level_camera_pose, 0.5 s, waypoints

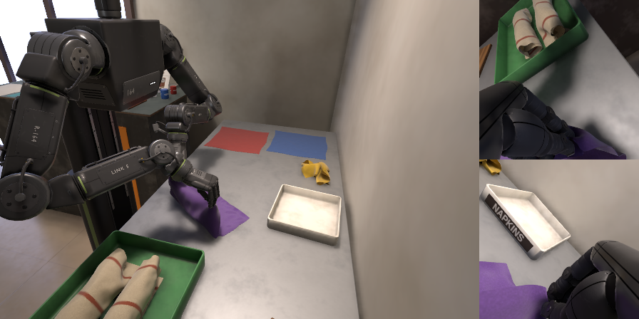R -65 476 626, 23 97 -2, 97 -23 -8, 0, tips 14 31 104, 19 39 104, 4 32 102, -10 38 103, -23 40 92. L -203 477 755, 0 99 16, 1 -16 99, 0, tips 12 -36 106, 18 -46 107, 5 -45 108, -11 -38 102, -23 -40 92. Base. Camera 1383, 1 48 88, 100 -3 0
R484619406523597498597477492000t500500500i500500500m500500500r500500500l500500500 L449619439500599516501484599000t500500500i500500500m500500500r500500500l500500500 B500500500

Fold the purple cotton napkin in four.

R489623412524597495595476480000t501522490i497488494m500500499 L454623445497594533492467594000t504471487i498518492m500513493l500499500 B501501500
